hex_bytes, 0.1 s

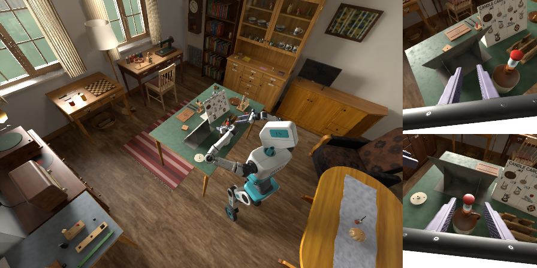R 438 1180 1203, -72 60 34, 43 0 90, 64. L 241 1179 1085, -31 65 69, 92 0 40, 34. Base. Camera 1589, 4 76 65, 100 -6 0

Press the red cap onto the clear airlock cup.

done
